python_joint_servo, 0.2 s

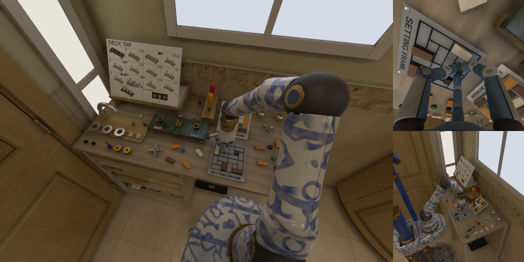R joints -2 36 24 112 -24 37 40, 461 151 59, 0 -1 -100, 100 1 0, 13, tips 0 -12 143, 15 6 145, -14 5 145. Torso joints 584. Base. Camera 12 170 750, 58 15 -80, 25 -97 0
arm.servo_j([-0.028, 0.623, 0.416, 1.954, -0.411, 0.651, 0.695])
arm.gripper.move(0.013)
arm.move_thumb(0.000, -0.012, 0.143)
arm.move_index(0.015, 0.006, 0.145)
arm.move_middle(-0.014, 0.005, 0.145)
torso.move(0.584)
base.move(0.000, 0.000, 0.000)

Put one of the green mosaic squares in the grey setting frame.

arm.servo_j([-0.013, 0.676, 0.428, 1.903, -0.394, 0.693, 0.655])
arm.gripper.move(0.000)
arm.move_thumb(0.000, -0.011, 0.143)
arm.move_index(0.008, 0.005, 0.142)
arm.move_middle(-0.007, 0.005, 0.142)
